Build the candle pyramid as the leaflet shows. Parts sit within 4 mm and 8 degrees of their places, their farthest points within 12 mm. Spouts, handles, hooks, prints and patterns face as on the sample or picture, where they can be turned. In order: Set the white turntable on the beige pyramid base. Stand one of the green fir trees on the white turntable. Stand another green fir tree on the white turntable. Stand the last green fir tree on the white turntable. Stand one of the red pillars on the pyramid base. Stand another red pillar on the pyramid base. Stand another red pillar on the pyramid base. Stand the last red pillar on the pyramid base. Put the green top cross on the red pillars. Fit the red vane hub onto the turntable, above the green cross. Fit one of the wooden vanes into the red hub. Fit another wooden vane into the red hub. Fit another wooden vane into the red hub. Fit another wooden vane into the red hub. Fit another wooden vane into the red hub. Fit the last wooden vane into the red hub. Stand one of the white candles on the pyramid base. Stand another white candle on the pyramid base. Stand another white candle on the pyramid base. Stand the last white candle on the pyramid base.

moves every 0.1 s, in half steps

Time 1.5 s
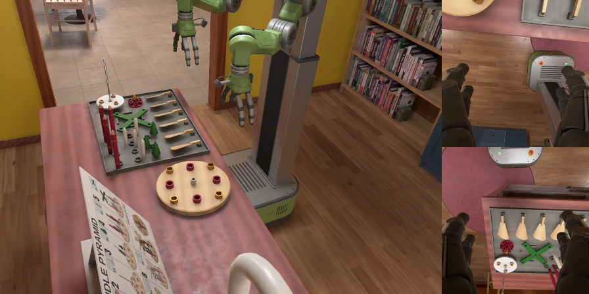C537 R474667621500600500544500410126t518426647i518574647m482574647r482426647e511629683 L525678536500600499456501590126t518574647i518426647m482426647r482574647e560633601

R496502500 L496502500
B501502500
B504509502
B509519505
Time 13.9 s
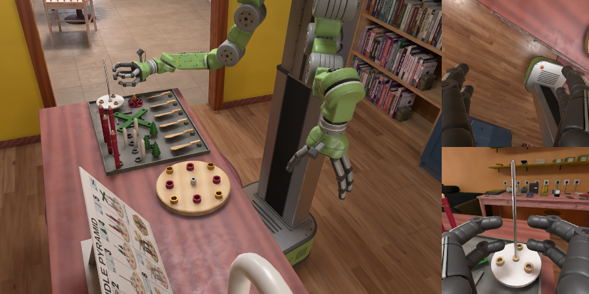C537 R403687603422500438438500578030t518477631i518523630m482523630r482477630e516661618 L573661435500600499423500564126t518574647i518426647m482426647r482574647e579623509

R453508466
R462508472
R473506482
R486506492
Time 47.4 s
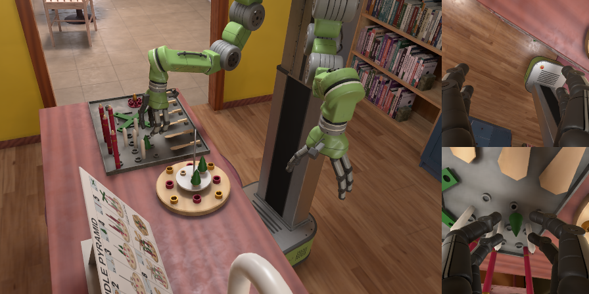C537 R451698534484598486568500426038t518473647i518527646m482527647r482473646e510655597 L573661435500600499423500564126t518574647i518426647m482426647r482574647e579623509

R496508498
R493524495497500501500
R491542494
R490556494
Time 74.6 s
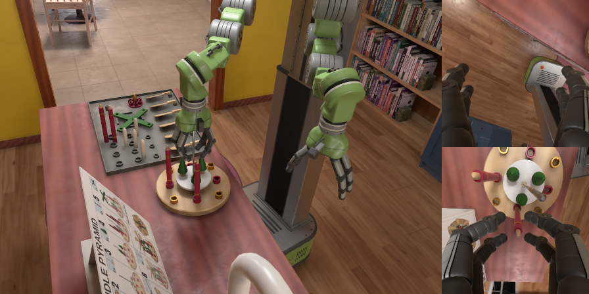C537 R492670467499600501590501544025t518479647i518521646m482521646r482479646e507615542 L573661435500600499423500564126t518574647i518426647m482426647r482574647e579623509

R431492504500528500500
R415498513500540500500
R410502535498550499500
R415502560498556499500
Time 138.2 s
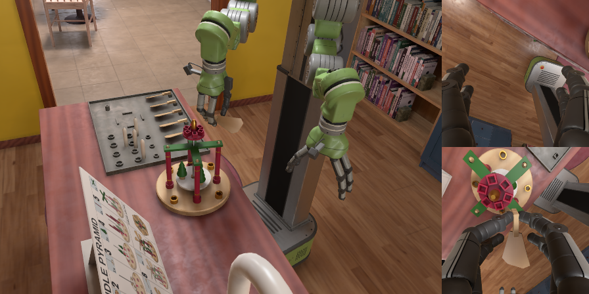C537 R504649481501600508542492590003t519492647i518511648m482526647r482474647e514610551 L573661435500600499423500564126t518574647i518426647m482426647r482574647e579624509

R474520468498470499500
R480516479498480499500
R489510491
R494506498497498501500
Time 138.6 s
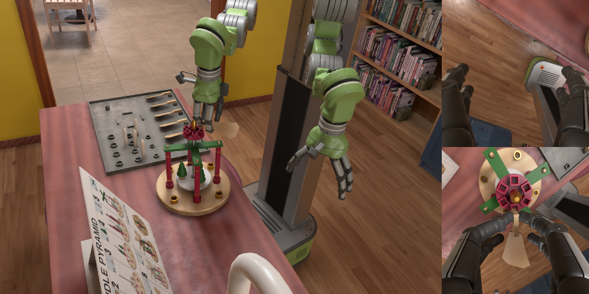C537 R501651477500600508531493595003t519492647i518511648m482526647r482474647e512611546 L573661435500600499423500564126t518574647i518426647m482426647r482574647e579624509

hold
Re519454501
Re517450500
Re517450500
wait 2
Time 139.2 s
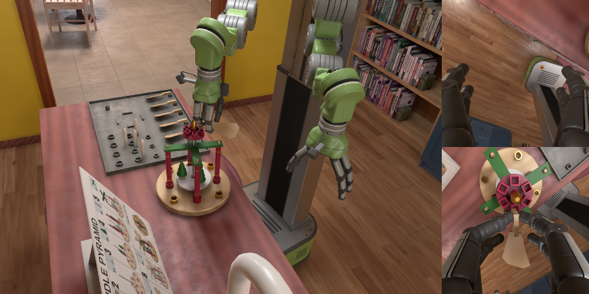C537 R501651477500600507531493595003t519492647i518511648m482526647r482474647e512612546 L573661435500600499423500564126t518574647i518426647m482426647r482574647e579624509

R496508500512498496500
R495514502523496492500
R493516501518498492500e509454467
R496516500e516478483
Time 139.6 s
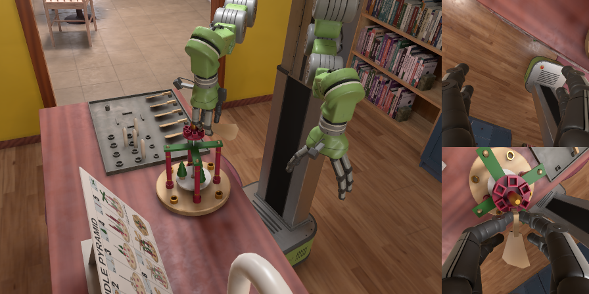C537 R501653478504598518529482594003t519492647i518511648m482526647r482474647e510606542 L573661435500600499423500564126t518574647i518426647m482426647r482574647e579623509

R497516501501500503500e522492489
R498516504e524496488
R498514504501498503500e522496489
R497516503e520496489
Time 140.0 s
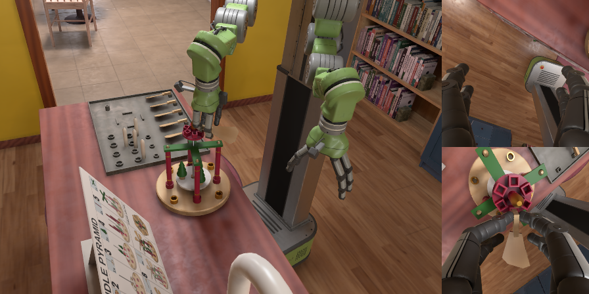C537 R501655477502598519529481594003t519492646i518511648m482526647r482474647e511606542 L573661435500600499423500564126t518574647i518426647m482426647r482574647e579623509

hold
R496510500t499500501i500495497
Rt499499501i500494496
Rt499499501i500492496
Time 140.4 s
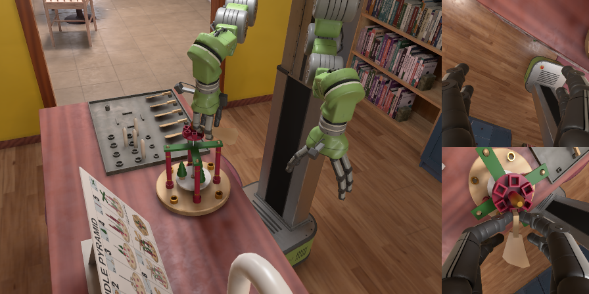C537 R501656477501598519528481594005t518490648i518510647m482526647r482474647e511606541 L573661435500600499423500564126t518574647i518426647m482426647r482574647e579623509

Rt499502500i500490495
Rt500503499i500491497
R495502502497502497500t500502499i500497499
R494498500490502494500t500501500i500502501
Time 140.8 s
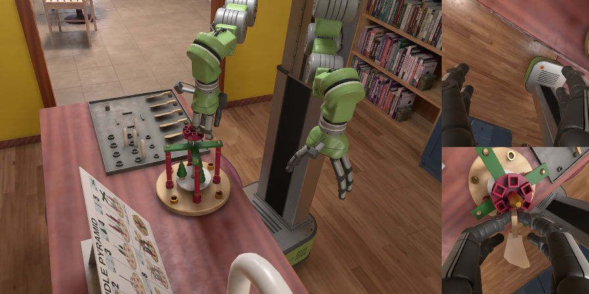C537 R501656477503598518529482594005t518488648i518509646m482526647r482474647e511606542 L573661435500600499423500564126t518574647i518426647m482426647r482574647e579623509

R493492501479504487500t500500499i500503500m500502500r500498500
R496484505473506482500t500499499
R494478509473506482500i500501500m500499500r500501500
R497480507478504485500m500497500r500503500
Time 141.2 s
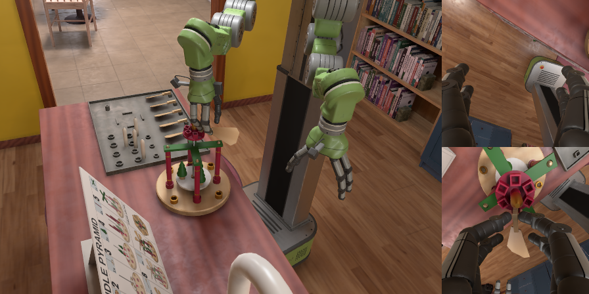C537 R501652477513599499531497595008t518488647i518512646m482527647r482473647e508613550 L573661435500600499423500564126t518574647i518426647m482426647r482574647e579623509

R497490503487502490500t500497500i500504500m500496500r500504500
R498498499t501495500i500504500m500496500r500504500
Rm500496500r500504500
Rt500498499i500502500m500496500r500505500
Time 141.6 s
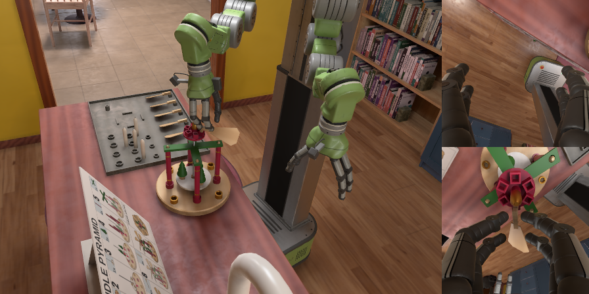C537 R501651477516599495531500595017t519483647i518516647m482522647r482478647e508614552 L573661435500600499423500564126t518574647i518426647m482426647r482574647e579623509

Rt500504499i500498500m500498500r500502500
Rt500506500i500495500m500495500r500505500
Rt500505500m500495500r500505500
Rt500505500i500495500m500495500r500505500
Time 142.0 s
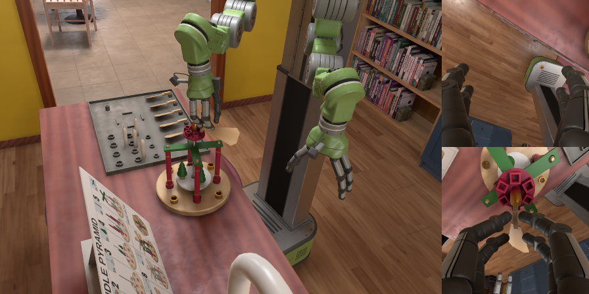C537 R501651478516599495531500595007t518488647i518512647m482517647r482483647e508614552 L573661435500600499423500564126t518574647i518426647m482426647r482574647e579623509

Rt500505500i500495500m500495500r500505500
Rt500505500i500495500m500495500r500505500
Rt500505500i500495500m500495500r500505500
Ri500496500m500495500r500505500
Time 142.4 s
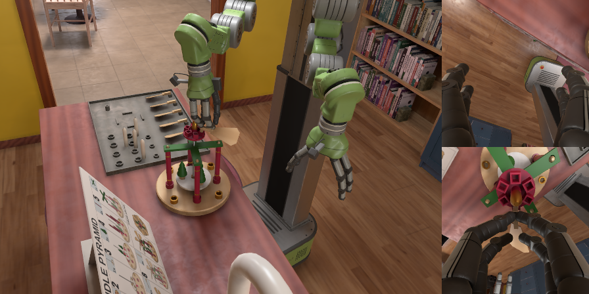C537 R501651477516599495531500595000t518494647i518508647m482512647r482489647e508614552 L573661435500600499423500564126t518574647i518426647m482426647r482574647e579623509

Rm500495500r500505500
R497506501m500495500r500505500
R499512497m500495500r500505500
R498516499t500505498i500493497m500496498r500504498
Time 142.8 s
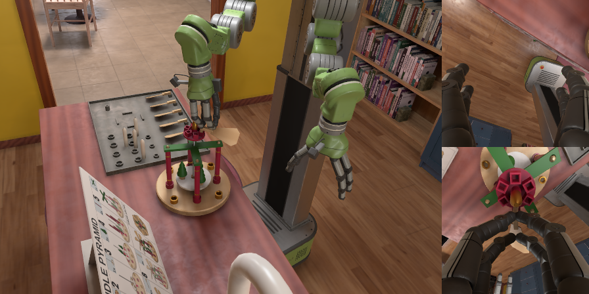C537 R501652477515599495532500595000t518494647i518507648m482507647r482493647e508615552 L573661435500600499423500564126t518574647i518426647m482426647r482574647e579623509

R497518503t500508497i500488495m500492496r500508496e517494496 Le508504490
R495524507503500499500
R493530508503500497500t500508497
R494536509502500494500
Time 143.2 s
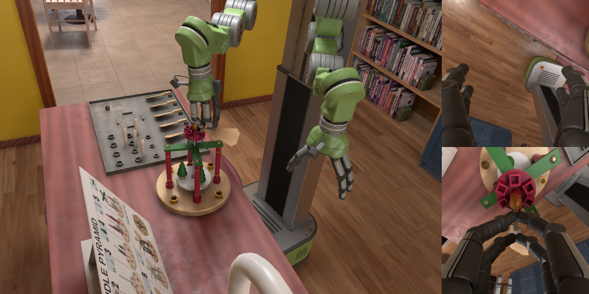C537 R501654478516599495531499595000t518495647i518507647m482506646r482494646e508614553 L573661435500600499423500564126t518574647i518426647m482426647r482574647e579624509

R495540507503500493500
hold
hold
R494520504502500501500
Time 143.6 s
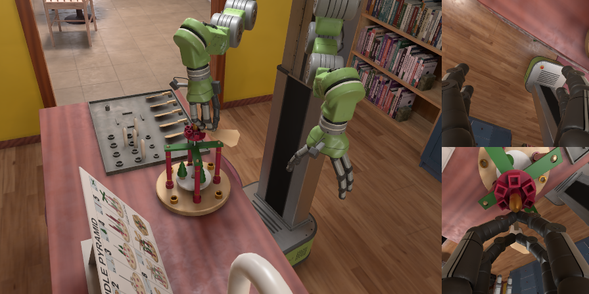C537 R501654478517598495531500595000t518496646i518508648m482506646r482494646e507615553 L573661435500600499423500564126t518574647i518426647m482426647r482574647e579624509

R494506504501500503500
R495494502
R495486502
R497478503
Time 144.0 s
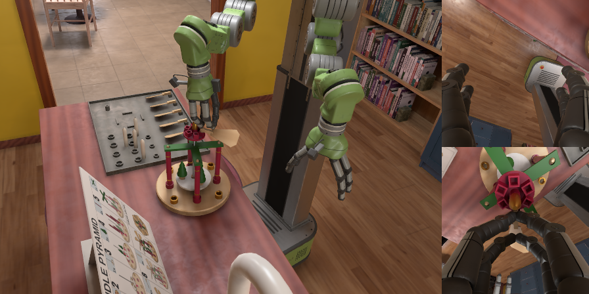C537 R501652478516599495532500595000t518495647i518507648m482506646r482494646e508614553 L572662435500600500423500564126t518574647i518426647m482426647r482574647e579624509

R498474504t500507496i500487494m500492496r500508496
R499484502t500508496i500486494m500491496r500509496
Rt500510495i500484493m500489495r500511495
R496504500t500511495i500483492m500488494r500513494
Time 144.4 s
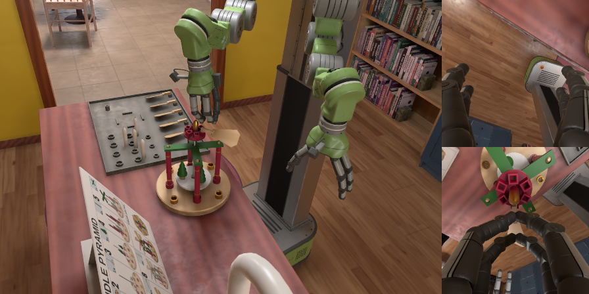C537 R501648478516599495531500595000t518495647i518506647m482506646r482494646e508611553 L573661435500600499423500564126t518574647i518426647m482426647r482574647e579624509

Rt500512494i500482491m500486493r500514493
Rt500510495i500484492m500488494r500512494
R492496510t500503498i500493497m500498499r500502499
R487490521i500494497
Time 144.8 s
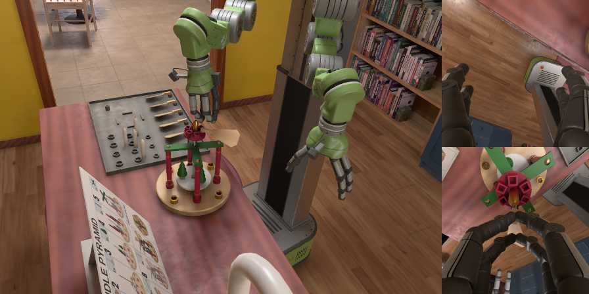C537 R501648479516599495531499595000t518495647i518506647m482506646r482494646e508611553 L573661435500600499423500564126t518574647i518426647m482426647r482574647e579623509

R480490539t500503498
R476494555502500501500
R476500559
R479502552i500495497
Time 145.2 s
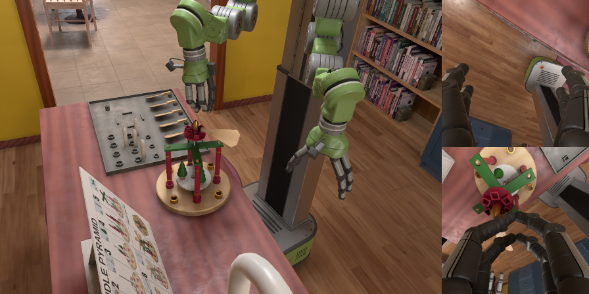C537 R497646490515599495532500595000t518494647i518506647m482507646r482494646e507611561 L573661435500600499423500564126t518574647i518426647m482426647r482574647e579623509

R484504539t500503498
R487504527
R491504516i500495498
hold
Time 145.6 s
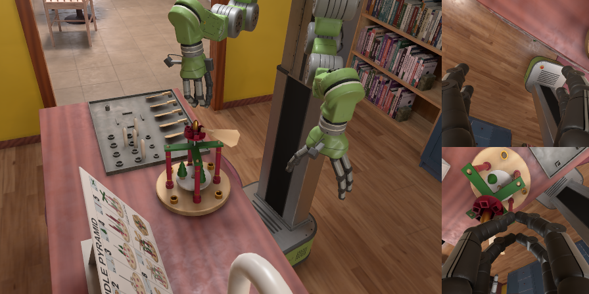C537 R495646495515599496532499595000t518494646i518506647m482507646r482494646e507612566 L573661435500600499423500564126t518574647i518426647m482426647r482574647e579623509

hold
hold
hold
B497506492
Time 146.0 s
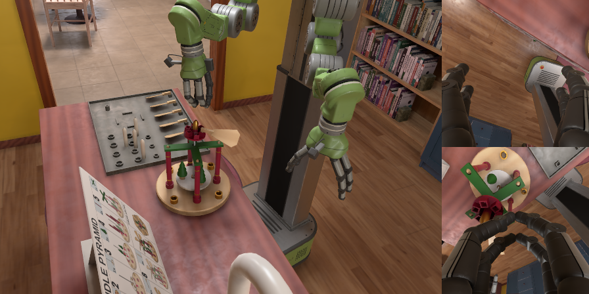C537 R495646495515599496532499595000t518494646i518506647m482507646r482494646e507611566 L573661435500600499423500564126t518574647i518426647m482426647r482574647e579624509

B491518478
B484532461
Rt500502498i500496498 L506504496500500500500 B480541451
B479544447
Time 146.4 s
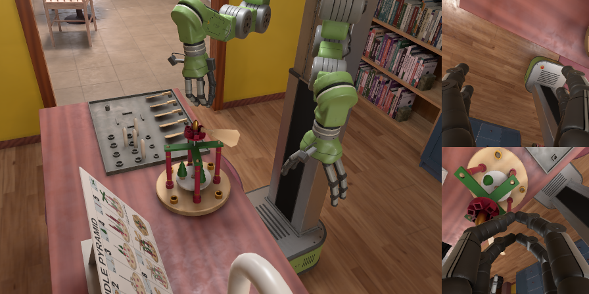C537 R498647497515599494542499591000t518493646i518506646m482507646r482494646e517611566 L568661429500600499431501572126t518574647i518426647m482426647r482574647e583624502

R507500494 B482540451
Rt500503499 B485532462
B491518478
hold
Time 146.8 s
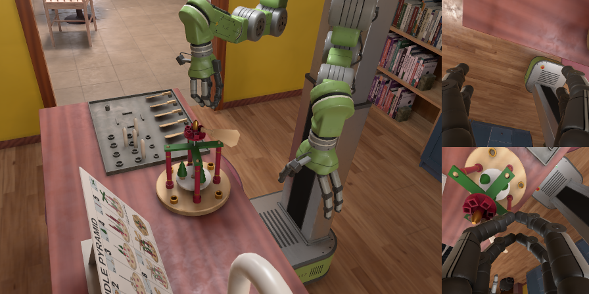C537 R501647496514599493551499586000t518493646i518506646m482507646r482494646e529611564 L565662422500600500438500579126t518574647i518426647m482426647r482574647e586624493

hold
R492500510498500499500
R496500505
hold
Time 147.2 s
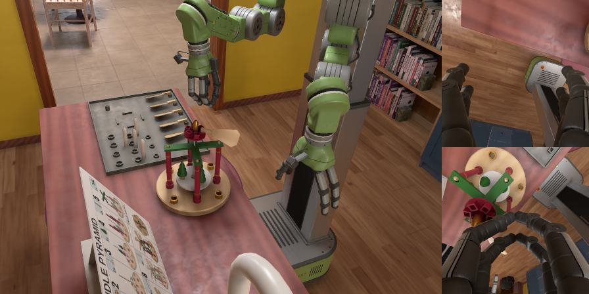C537 R499647498515599492550499586000t518493646i518506646m482507646r482494646e529611564 L563661424500600499438501578126t518574647i518426647m482426647r482574647e586624493

Rt500502499
hold
hold
hold
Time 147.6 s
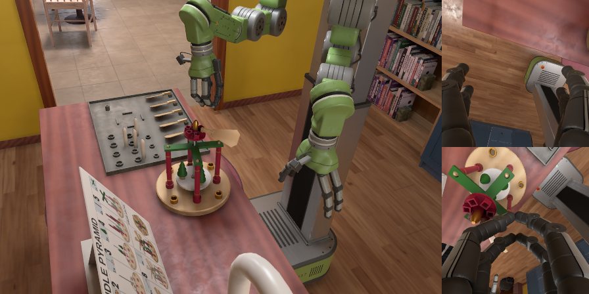C537 R501647496514599493550499586000t518493646i518506646m482507646r482494646e529611564 L564662422500600499438500578126t518574647i518426647m482426647r482574647e586624493

hold
R496510516503512499500i500497499
R493522527504528500500t500496500i500503500m500502500r500497500e502508520
R488536540507542499500t500485501i500515501m500512501r500487501
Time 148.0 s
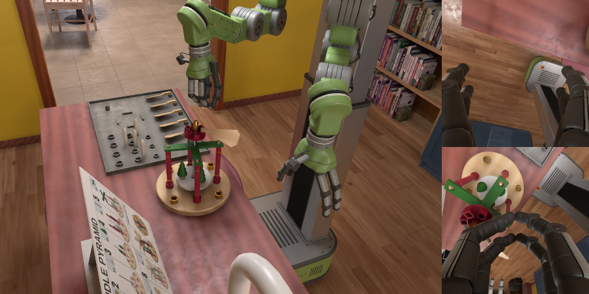C537 R499650500514599493561497579001t518491646i518507646m482508646r482492646e530612566 L564662423500600499438501578126t518574647i518426647m482426647r482574647e586624493

R483544552507554499500t500479501i500522501m500519501r500481501 L504498502
R478558565509566499500t500483500r500483500
R472564573512576498500t500492500i500511500m500510500
R471568577512580496500i500504500
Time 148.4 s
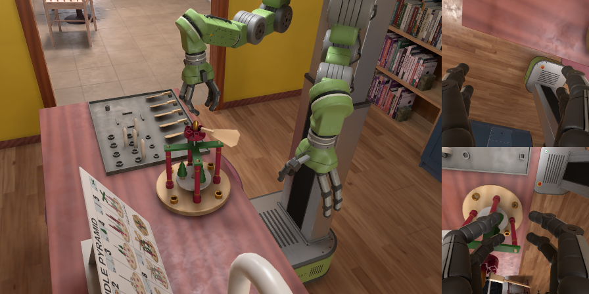C537 R495662513512599493591492540040t518472647i518528647m482525647r482474646e532619576 L564662423500600499438501578126t518574647i518426647m482426647r482574647e586624493

R471570577512582498500i500501499
R471570577512582498500t500501500i500499500
R471570577512584498500
R471570577512582498500t500501500i500499500e511532541
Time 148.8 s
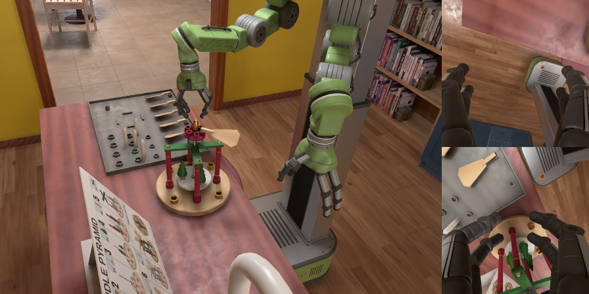C537 R489677529510599494598489481039t518472647i518527647m482526647r482473646e535625586 L564662423500600499438501578126t518574647i518426647m482426647r482574647e586624493

R473570577512582498500t500501500e513532538
R474568576510580497500r500501500e512528535
R473564571509578499500t500501500i500499500e511522531
R475560566509570499500e509522525 Le500498500
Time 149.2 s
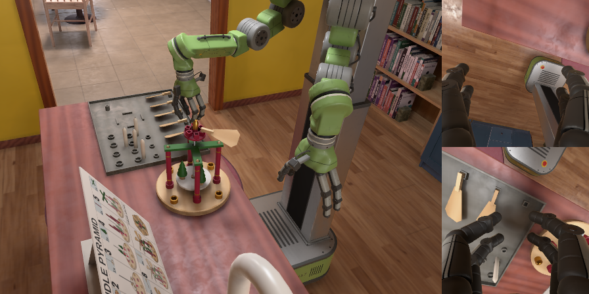C537 R483691544510599496572490431037t518474647i518527647m482526647r482474646e538631593 L564662423500600499438501578126t518574647i518426647m482426647r482574647e586624493

R479550556509560499500
R483540547506550500500
R487534538504540500500
R491524529504528502500
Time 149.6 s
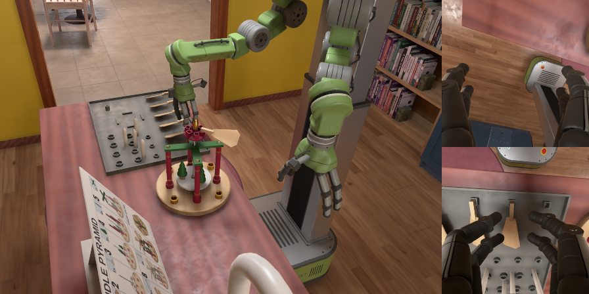C537 R480699553509600497544493411036t518474647i518526647m482526647r482474646e539634597 L564662423500600499438501578126t518574647i518426647m482426647r482574647e586624493

R494516519504518502500
R498508510502510501500
hold
hold
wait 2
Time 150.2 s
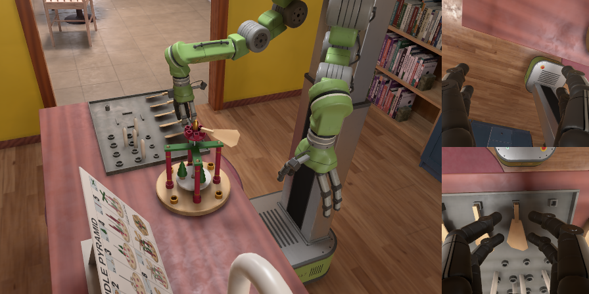C537 R479701554509600497538494408036t518474647i518526647m482526647r482474646e539635597 L564662423500600499438501578126t518574647i518426647m482426647r482574647e586624493

R503498503
R506496502
R507494503
hold
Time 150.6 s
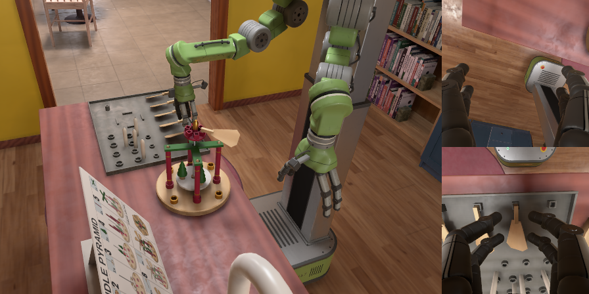C537 R480700555509600497539494408036t518474647i518526647m482526647r482474646e540634598 L564662423500600499438501578126t518574647i518426647m482426647r482574647e586624493

hold
hold
R498518499498500499500
R497536497
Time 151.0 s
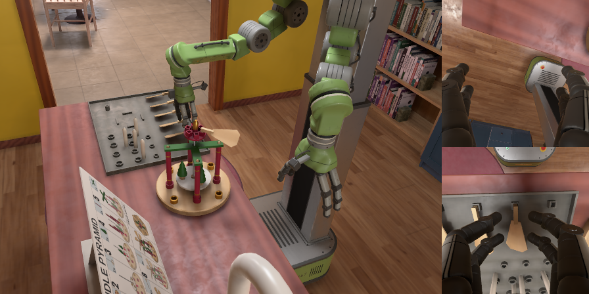C537 R480701554509600497539494408036t518474647i518526647m482526647r482474646e540635597 L564662423500600499438501578126t518574647i518426647m482426647r482574647e586624493

R501548498499500497500
R504548500
R504538500
R504526500
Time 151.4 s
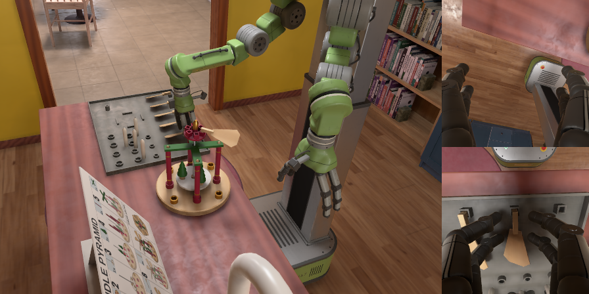C537 R480711553510599497538493408036t518474647i518526647m482526647r482474646e538638597 L564662423500600499438501578126t518574647i518426647m482426647r482574647e586624493

R504512502
R503504503
hold
hold
Rt500513501i500493502
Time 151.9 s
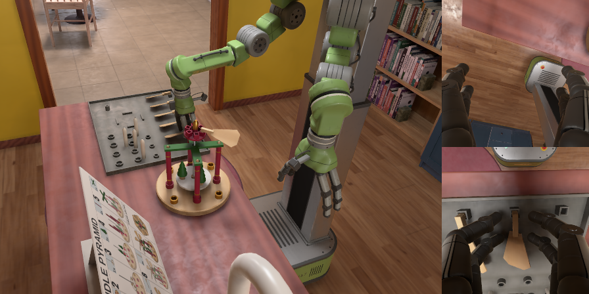C537 R480713554510599497538493408036t518474647i518526647m482526647r482474646e539639597 L564662423500600499438501578126t518574647i518426647m482426647r482574647e586624493

hold
Rt500514500i500492501
Rt500509499i500489499
Ri500489498
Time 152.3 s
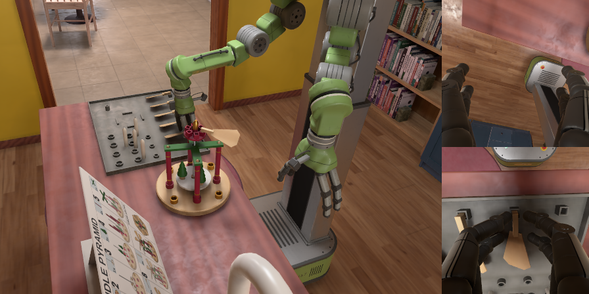C537 R480713554510599497538493408012t518490647i518517648m482526647r482474646e539639597 L564662423500600499438501578126t518574647i518426647m482426647r482574647e586624493

Rt500503499i500491498
Rt500504499
Rt501505498i500492498
Rt501506498i500489497
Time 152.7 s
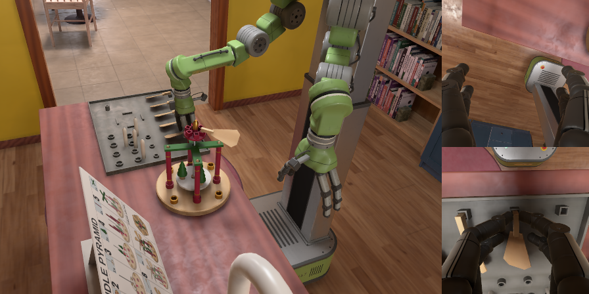C537 R480713554510599497538493408005t518491647i518512648m482526647r482474646e539639597 L564662423500600499438501578126t518574647i518426647m482426647r482574647e586624493

Rt501507497i500488496
Rt500508497i500486495
Rt499509496i500485493
R501496503
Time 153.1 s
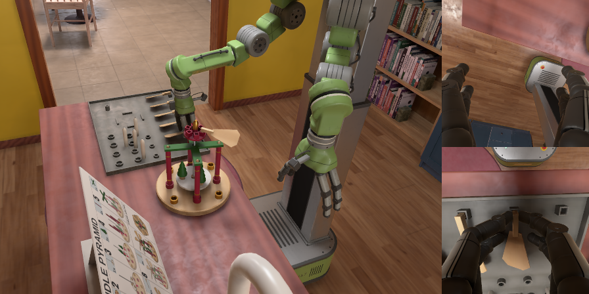C537 R480713554510599497538493408003t519491647i518510648m482526647r482474646e539639597 L564662423500600499438501578126t518574647i518426647m482426647r482574647e586624493

R500480500
R499462497
R498446488499498502500
R498438478499496502500
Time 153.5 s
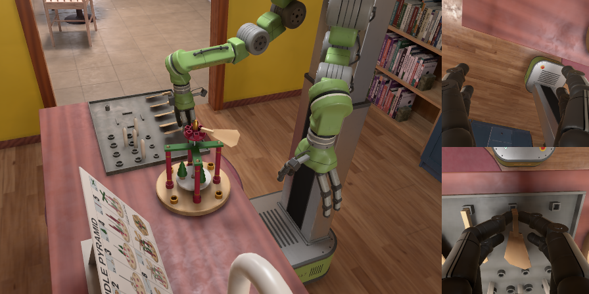C537 R480706552509600496539493408003t518491647i518510647m482526647r482474646e539636597 L564662423500600499438501578126t518574647i518426647m482426647r482574647e586624493

R497428454501492503500
R496422429501490503500
R494418413501490503500
R495416407499490502500
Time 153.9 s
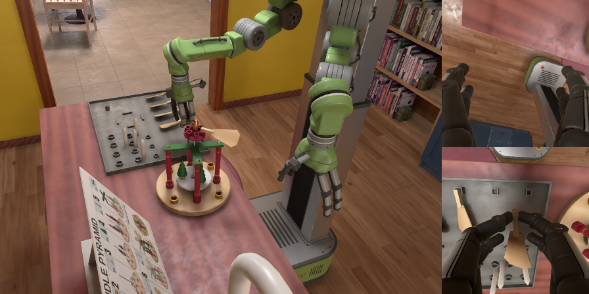C537 R479691539507600498544495411003t518491647i518510647m482526647r482474646e534629590 L564662423500600499438501578126t518574647i518426647m482426647r482574647e586624493

R493414405498488504500
R495414405498488504500
R495414407498488504500
R495412407498490504500
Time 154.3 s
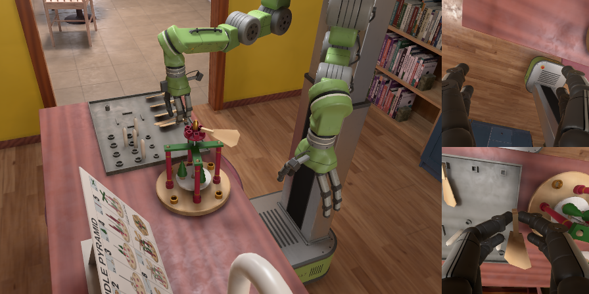C537 R477673519505600498552496415003t518491647i518510647m482526647r482474646e526619576 L564662423500600499438501578126t518574647i518426647m482426647r482574647e586624493

R495412407498490506500
R495414407498488506500
R495414407498488506500
R494414409497490503500
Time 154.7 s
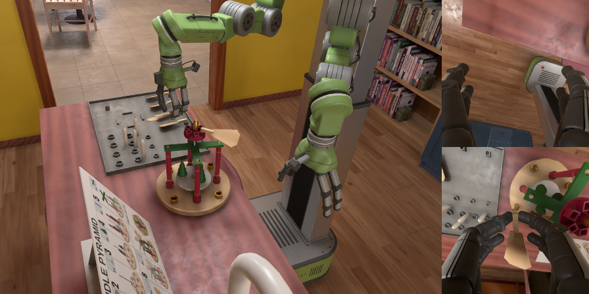C537 R475656499502600498559497419003t518491647i518510647m482526647r482474646e520605561 L564662423500600499438501578126t518574647i518426647m482426647r482574647e586624493

R498418410496490505500
R503432417496490505500
R523470432496490505500
R540506449497492503500
